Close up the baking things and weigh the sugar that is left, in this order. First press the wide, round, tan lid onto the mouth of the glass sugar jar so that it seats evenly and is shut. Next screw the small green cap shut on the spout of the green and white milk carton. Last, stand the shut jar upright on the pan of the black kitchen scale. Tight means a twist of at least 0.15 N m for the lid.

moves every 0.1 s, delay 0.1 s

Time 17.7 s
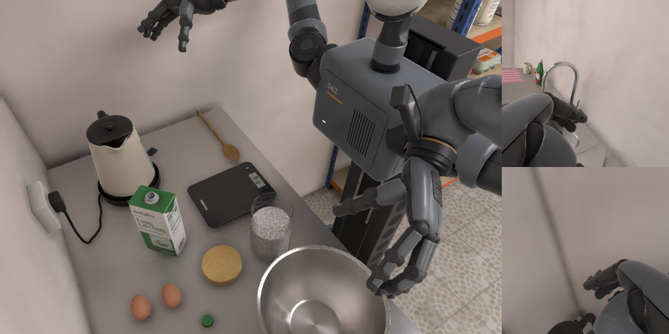C547 R449600447452564440420495559096t517487622i529606624m506607625r482607621e530592538 L534607315426565480477503597096t517513622i529394624m506393625r482393621e641616327

hold
Rt500499499i500502499
Rt500492497i501509496m500505498r500502499
Rt500484492i502516491m500514492r499510495
Rt500481488i503523484m500518487r499513491
Rt500484488i502517487m500517486r498520485
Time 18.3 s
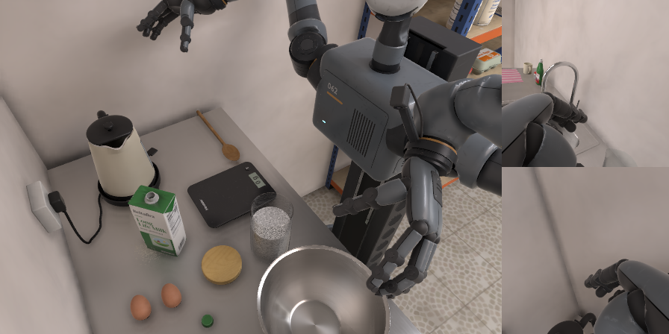C547 R449600447452564440420495559096t517479619i530613621m506613622r482610620e530592538 L534607315426565480477503597096t517513622i529394624m506393625r482393621e641616327

Rt500491492m500511491
Ri500503495m500506495
Rt500498498m500503498r500504497
hold
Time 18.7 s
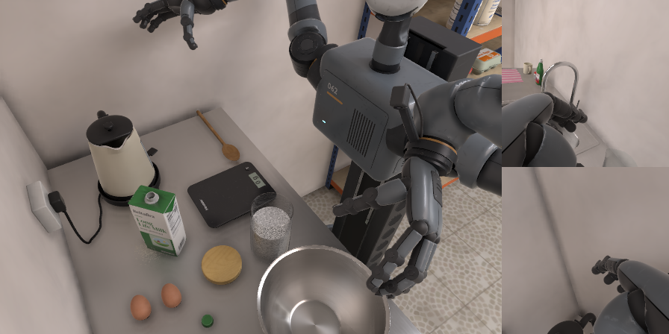C547 R449600447452564440420495559096t517464607i532629608m506630608r480629605e530592538 L534607315426565480477503597096t517513622i529394624m506393625r482393621e641616327

Lt500501499i500498499
Ri500501500 Lt500508497i501491496m500495498r500498499
Lt500516492i502484491m500490494r499492495
Lt500519488i502479485m500481487r498485490
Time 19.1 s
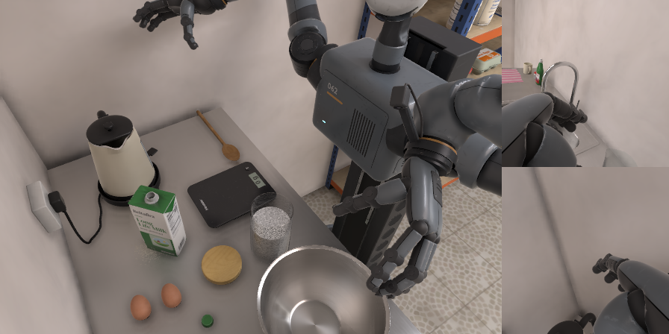C547 R449600447452564440420495559096t516463606i532630606m506631608r479631604e530592538 L534607315426565480477503597096t517514621i529393623m506392624r482393621e641616327

Lt500516488i502483487m500481486r498483488
Lm500487490
Lt500505496i501495495m500494495r499492494
Lm500498498r499494495
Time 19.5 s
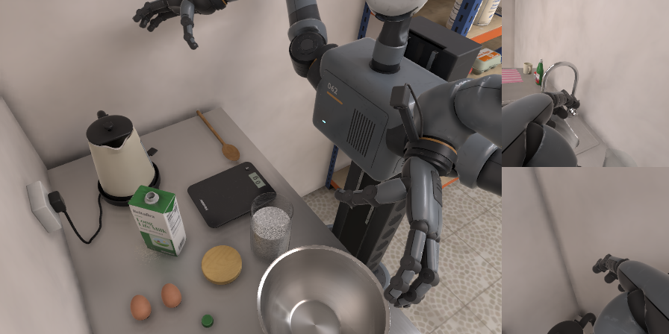C547 R449600447452564440420495559096t516463606i532630606m506631608r479631604e530592538 L534607315426565480477503597096t517535608i532372609m506371610r480375609e641616327

hold
Li500500499
L501501499501500500500
L502501497502499501500
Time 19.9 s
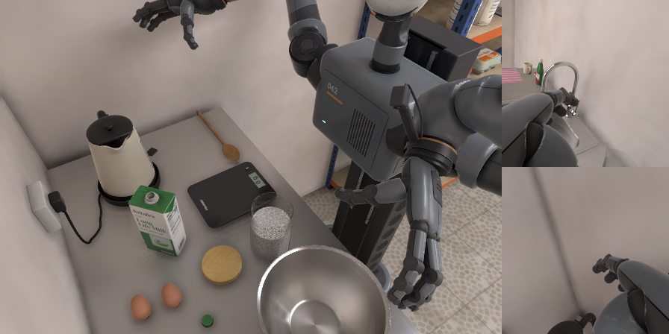C547 R449600447452564440420495559096t516463606i532630606m506631608r479631604e530592538 L534607315426565480477503597096t517536608i532370607m506369608r479369604e641616327

L502502494504498502500
L503504493506498502500e498507498
L504506491507497502500e499512496
L504507490509497503500e499512497
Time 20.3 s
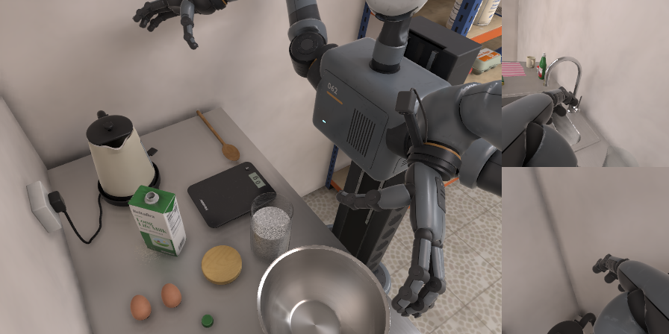C547 R449600447452564440420495559096t516463606i532630606m506631608r479631604e530592538 L535608313426564483475497597096t517536608i532370606m506369608r479369604e641618327

L503508489511497503500e500512497
L503510489512497503500e498514496
L501512489513497504500e495516495
L499514489515498504500e494519494
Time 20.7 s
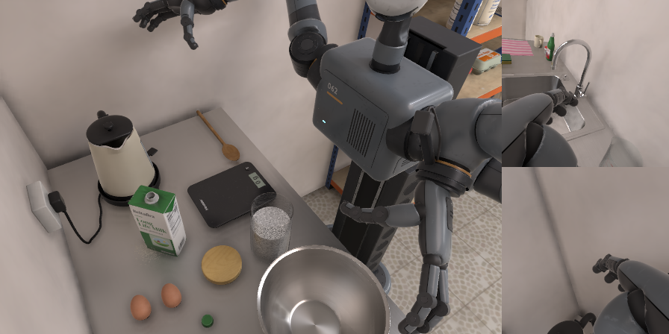C547 R449600447452564440420495559096t516463606i532630606m506631608r479631604e530592538 L536612309423563489471481594096t517536608i532370606m506369608r479369604e640624325

L497517490516499503500e491520493
L493518493517499503500e488521491
L489520496518500503500e483523490
L485521499518502502500e480521490
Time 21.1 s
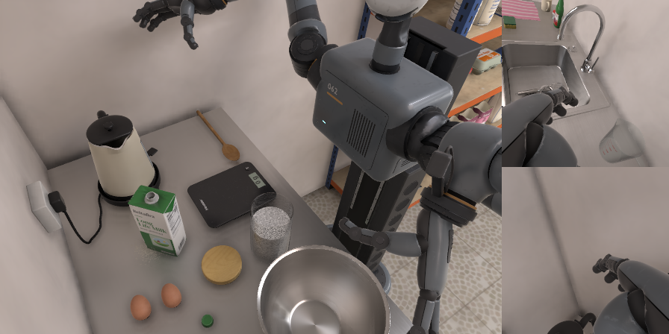C547 R449600446452564440420495559096t516463606i532630606m506631608r479631604e530592538 L535619305420560501470458586096t517536608i532370606m506369608r479369604e637632322

L479522502517504501500e479520490
L474523506515506499500e473519489
L470523511512508498500e468519489
L466522516510510497500e467515490
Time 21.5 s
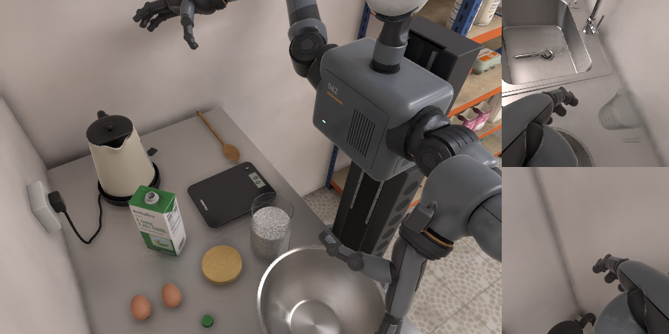C547 R449600446452564440420495559096t516463606i532630606m506631608r479631604e530592538 L526629306420557521474437573096t517536608i532370606m506369608r479369604e627641318

L463522522507511495500e463511490
L461521527504512494500e459508491
L460520531502514494500e457505493
L461518535501515493500
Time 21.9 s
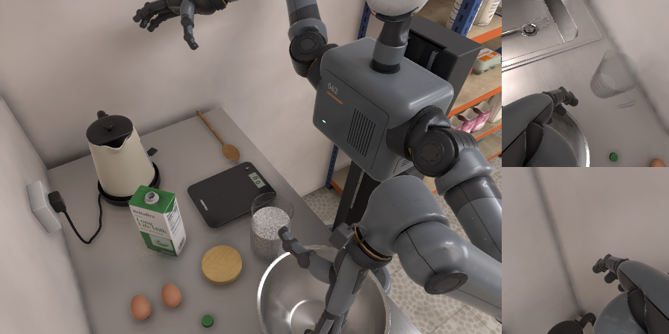C547 R449600446452564440420495559096t516463606i532630606m506631608r479631604e530592538 L511638316429559539481431570096t517536608i532370606m506369608r479369604e610646313

L463517539498515492500
L465516541496515492500e457490498
L468515541494515491500e458485500
L472513541492514491500e458484503
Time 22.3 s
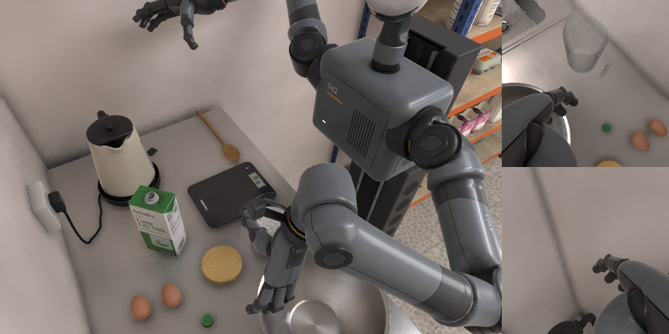C547 R449600446452564440420495559096t516463606i532630606m506631608r479631604e530592538 L495646333447567552489434574096t517536608i532370606m506369608r479369604e591644311

L476512540490514491500e460481505
L480513537489513491500e463478507
L484512532487512491500e467476508
L487511528486510492500e469475510
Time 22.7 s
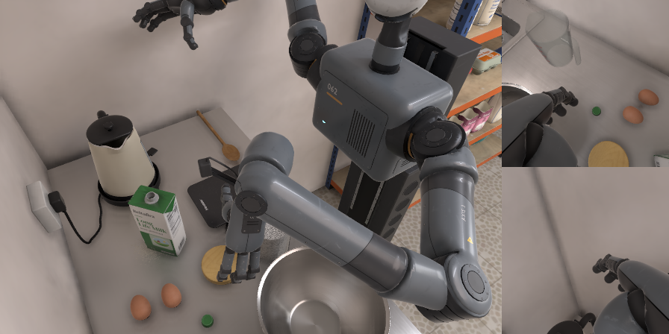C547 R449601447452564440420495559096t516463606i532630606m506631608r479631604e530593538 L485653350469581550497446584096t517536608i532370606m506369608r479369604e573635314

L490510523486509493500e473475512
L492509518486508493500e477474512
L494507513485507494500e479476513
L495505509485506495500e481476514
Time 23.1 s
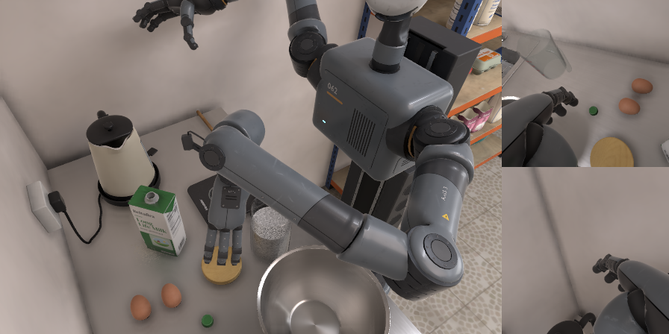C547 R449601447452564440420495559096t516463606i532630606m506631608r479631604e530592538 L481658359484591537504463593096t517536608i532370606m506369608r479369604e560624319

L496504506486505495500e485477513
L497503503488504495500e487478513
L497501501489503496500
L498501499490502498500e491484511
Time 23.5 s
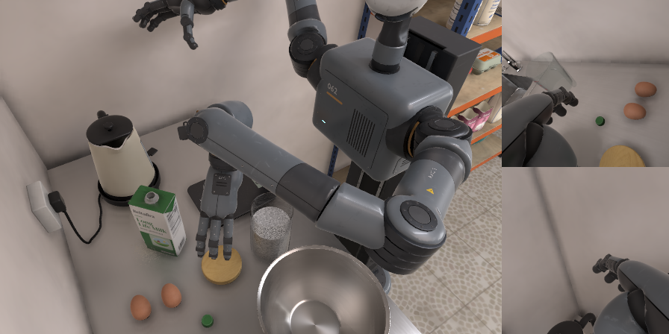C547 R449600447452564440420495559096t516463606i532630606m506631608r479631604e530592538 L479660362496599516510485598096t517536608i532370606m506369608r479369604e553614325

L498500498491501498500
L499499498493501499500e496488507
L500499499495501499500
L500499499
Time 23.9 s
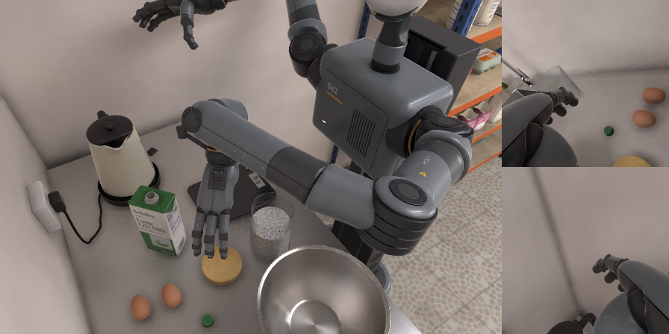C547 R449600447452564440420495559096t516463606i532630606m506631608r479631604e530592538 L478660361499600504512496599096t517536608i532370606m506369608r479369604e550608329

L500500499499500500500
hold
hold
hold
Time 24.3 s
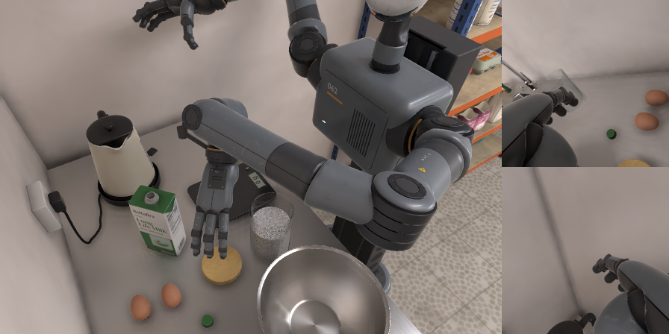C547 R449600446452564440420495559096t516463606i532630606m506631608r479631604e530592538 L478660360500600500512500599096t517536608i532370606m506369608r479369604e550608329

L500510501t500497501i499504504m500505504r501505504e499497502
L500521501t500494506i499510509m500510509r501511509e498496503
L500532501t500489509i499512510m500512510r501512510e497497504
L500539500t500491507i500504502m500503501r501507505e495503503
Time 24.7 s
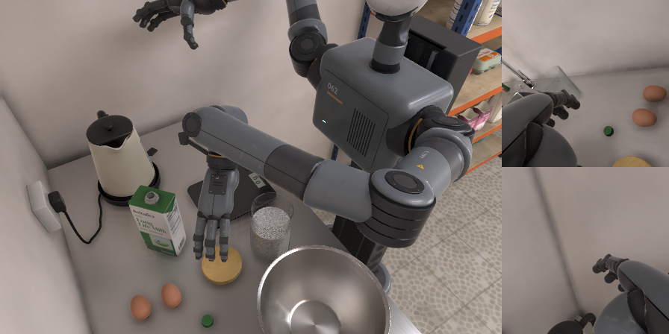C547 R449600447452564440420495559096t516463606i532630606m506631608r479631604e530592538 L478666360500600500512500599096t517532612i531376612m506376614r480376610e549607330

L500540500t500486507i500508503m500505501r500504503
L500540500t500498501i500503502m500503502
L500539499500500500500t500501499i500501502m500503503
L500536500i500500501m500501502
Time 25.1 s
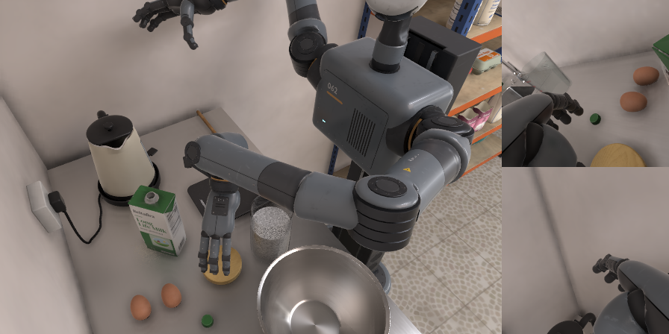C547 R449600447452564440420495559096t516463606i532630606m506631608r479631604e530592538 L478684360500600500512500599096t517521618i530383616m506382617r481382615e547611331

L500529500500500500500t500500499r500501500
L500521500t500487505i499510504m500506502
L500511500t500500499i500500501m500501500
Lt500503499m500499500
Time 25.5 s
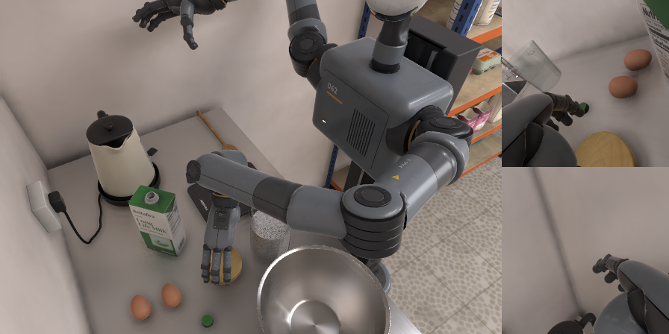C547 R449600447452564440420495559096t516463606i532630606m506631608r479631604e530592538 L478695360500600500512500599096t517520618i530386618m506384619r481383615e544617331

Li500496498m500497499
Lt500503499i500499499
L500500500
L500504499
L500508499
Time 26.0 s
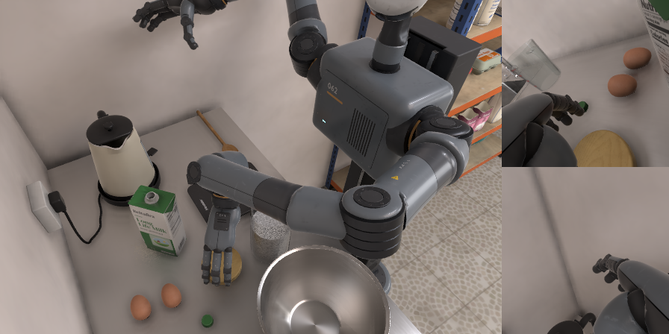C547 R449600447452564440420495559096t516463606i532630606m506631608r479631604e530592538 L478696360500600500512500599096t517523617i530384617m506383618r481383615e544617331

L500513498
L500515498
L500514499
L500511499
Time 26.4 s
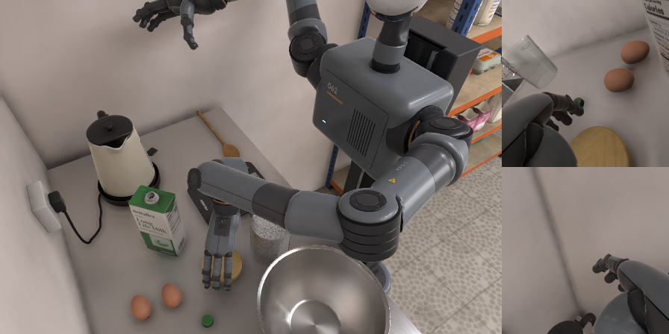C547 R449600447452564440420495559096t516463606i532630606m506631608r479631604e530592538 L478701360500600500512500599096t517523617i530384617m506383618r481383615e544620332

hold
L500501499
hold
L500500500
Lt500498501i500503502m500502502r500502501
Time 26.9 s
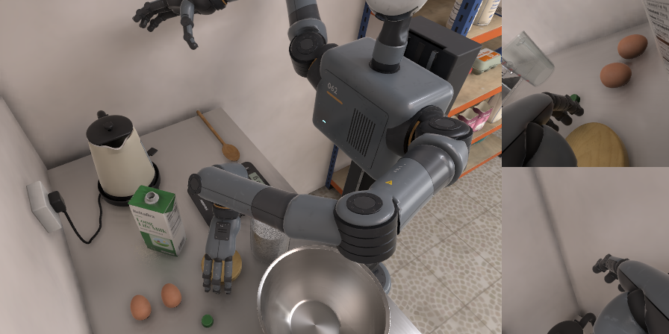C547 R449600447452564440420495559096t516463606i532630606m506631608r479631604e530592538 L478704359500600500512500599096t517523617i530384617m506383618r481383615e543621332

Lt500492504i499509505m500508505r501507505
Lt500489506i499512507m500512506r501511506
Lt500492504i499512505m500513504r501511505
Lt500498501i499511503m500512502r501511502
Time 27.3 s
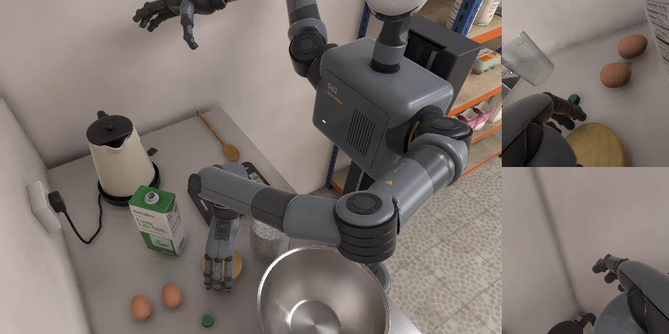C547 R449600447452564440420495559096t516463606i532630606m506631608r479631604e530592538 L478704359500600500512500599096t517515621i529393623m506392624r482391620e543621332

Lt500495501i499508501m500511500r501511501
Lt500491502i499510500m500512500r501512500
Lt500499500i500505500m500499500r500505500
Lt500495502i500503501m500502501r500504500
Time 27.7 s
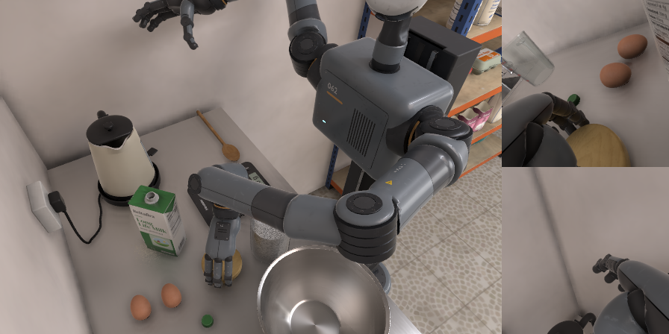C547 R449600447452564440420495559096t516463606i532630606m506631608r479631604e530592538 L478704359500600500512500599093t517513622i528405624m506402624r483406621e543621332

Lt500477505i499511502m500507501
Lt501460504i499520501m500513500
Lt501455502i498524500m500515499
L500498499t502457502i498524500r500506500
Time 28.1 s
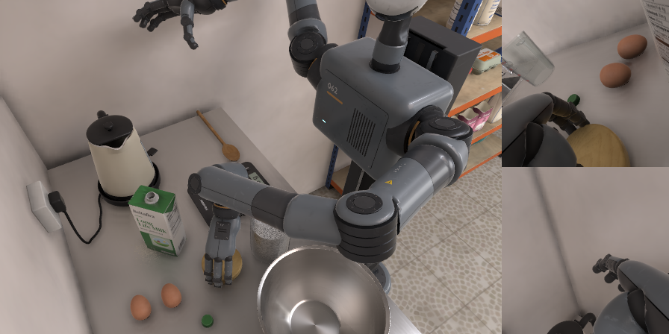C547 R449600447452564440420495559096t516463606i532630606m506631608r479631604e530592538 L478704359500600500512500599090t516510623i528405625m506401625r483407621e543621332

L501488499t503454502i498528499m500519499
L501474500500501500500i498528499r500507500
L501459500500505500500
L501450501500509500500
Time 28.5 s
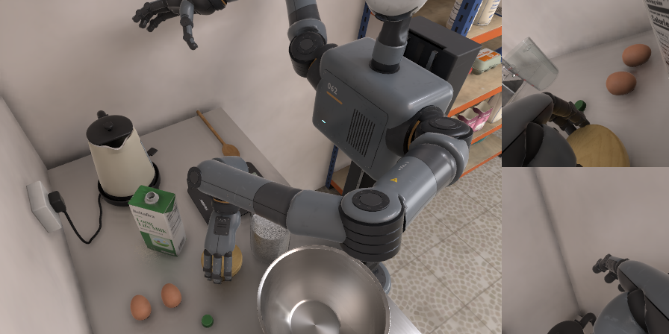C547 R449601446452564440420495559096t516463606i532630606m506631608r479631604e530592538 L479696359500600500514500599090t516511622i528406625m506402625r483408621e545618331

L501446500500511500500
L501445500500513500500
L505446502500515499500
L510448505500516499500
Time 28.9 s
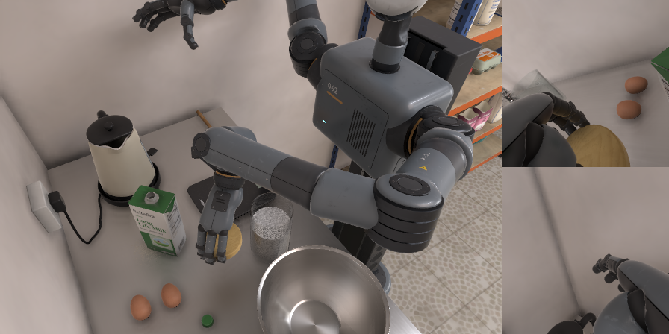C547 R449600447452564440420495559096t516463606i532630606m506631608r479631604e530592538 L479673359500600500531500595090t516511622i528406625m506403625r483409621e552607328

L521457510500517500500
L532468516500518500500
L542483520500517500500t505453502i498526499m500517499r500506500
L547495523500515500500
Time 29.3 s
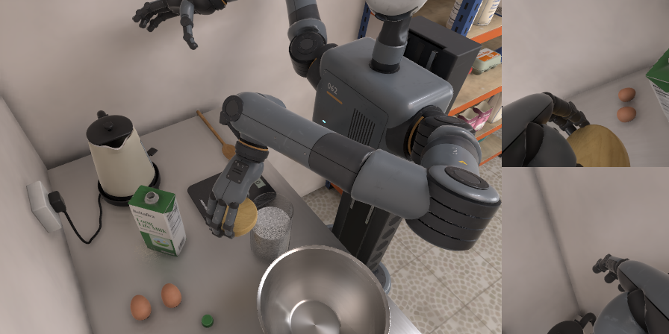C547 R449601447452564440420495559096t516463606i532630606m506631608r479631604e530592538 L487657364500600500552500585090t516511622i528406625m506403625r483409621e564598324

L546502523500513500500
L541506520500511499500
L525510513500507499500
L509513505
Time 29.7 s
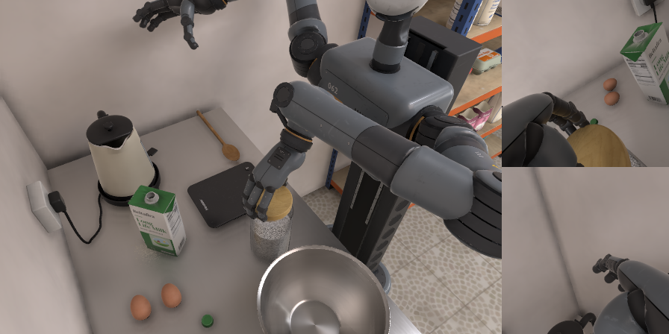C547 R449600447452564440420495559096t516463606i532630606m506631608r479631604e530592538 L508657374499600500570501572090t517511622i528406625m506403625r483409621e576597320

L501510501
hold
hold
hold
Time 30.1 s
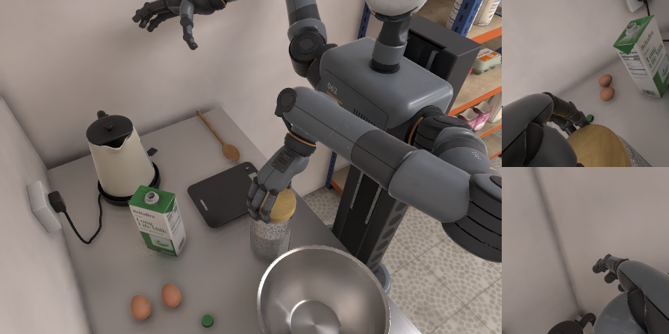C547 R449601446452564440420495559096t516463606i532630606m506631608r479631604e530592538 L509660375500600500570500571090t517511622i528406625m506403625r483409621e576598320

L500500500
L498503500
L497506501
L498508501
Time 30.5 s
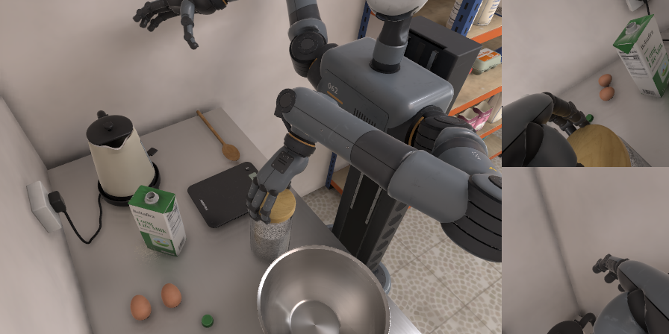C547 R449600447452564440420495559096t516463606i532630606m506631608r479631604e530592538 L508661375500600500570500571090t517511622i528406625m506403625r483409621e575598320

L499510500
L500511500t502453502i498526499r500506500
L501511500
L501509500
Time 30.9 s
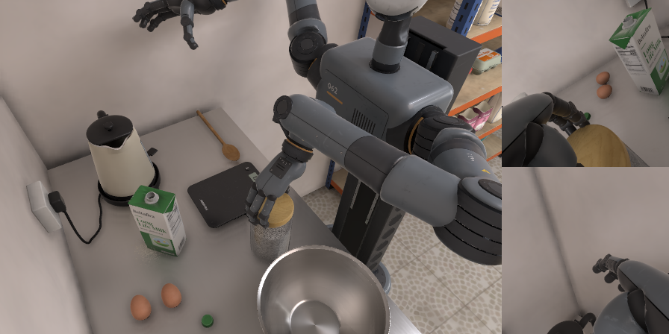C547 R449600447452564440420495559096t516463606i532630606m506631608r479631604e530592538 L508665375500600500570500571090t517511622i528406625m506403625r483409621e573600320

L500509500
L500508500t501452502
L500507500
hold
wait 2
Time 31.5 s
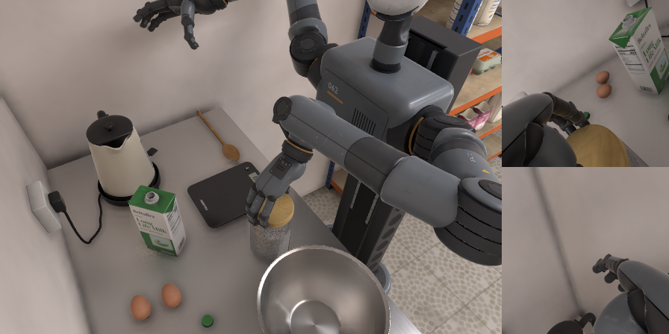C547 R450600447452564440420495559096t516463606i532630606m506631608r479631604e530592538 L508665375500600500570500572090t516512622i528406625m506403625r483409621e573600319

L500501500t501476505i499513501m500508500r500503500
Lt501500500i500501500m500501500r500501500
Lt500501500i500499500m500499500r500499500
L501501500t500501499i500498500m500498500r500498500
L501496501t500501499i500498500m500497500r500497500
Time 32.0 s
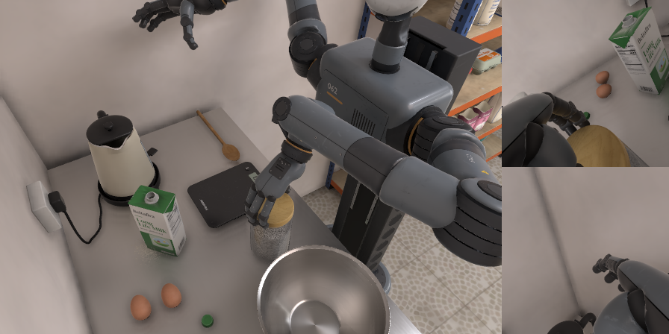C547 R449600446452564440420495559096t516463606i532630606m506631608r479631604e530592538 L508665375500600500570500571094t516515621i528405625m506402625r483409621e573600319

L501491501t500502498i500497500m500497500r500497500
L501485500t500508496i501487498m500487498r499491500
L500481500t501509496i502484495m500486496r498481497
L500483500t501506497r498482496
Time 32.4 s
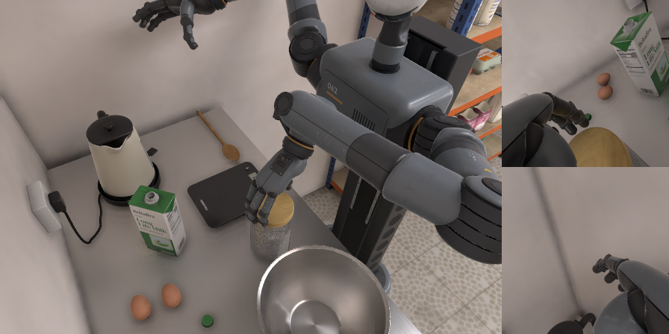C547 R449600447452564440420495559096t516463606i532630606m506631608r479631604e530592538 L508662375500600500570500571096t516517619i529399624m506396624r483404621e574599320

L500488500t501501499m500496498
L500494500t501498501
L500498500t500497502r500499500
Lt500498501
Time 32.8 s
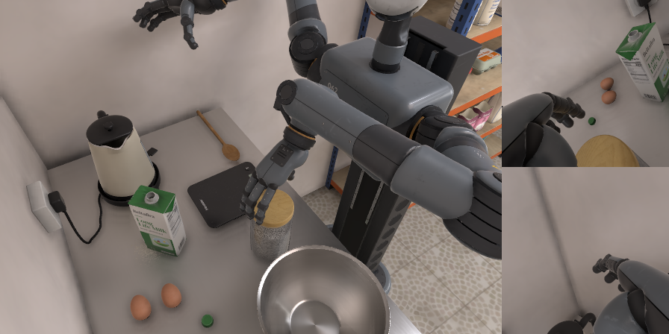C547 R449600447452564440420495559096t516463606i532630606m506631608r479631604e530592538 L508656375500600500570500571096t517522617i530387620m506386621r481386617e576597320

hold
L500499499t500496502i499505503m500503502r500504502
L497494495499500504500t500491505i499510505m500509504r501509504
L493488489499500509500t500489505i498515504m500513503r501513503
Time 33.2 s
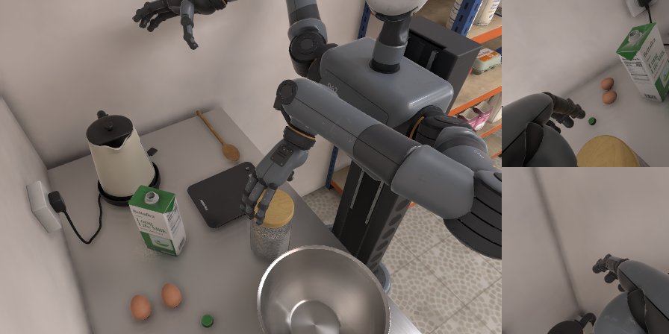C547 R449600447452564440420495559096t516463606i532630606m506631608r479631604e530592538 L508656375499600500570501571096t517518619i530389621m506387622r481388618e576597320

L486485479498500513500t500489504i499513503m500512502r501512502
L479485468497500514500t500489502i499509501m500511501r501511500
L473489461496500512500t500489501i499510500m500512500r501512500
L469495458496500509500t500489500i499510500m500511500r501512500
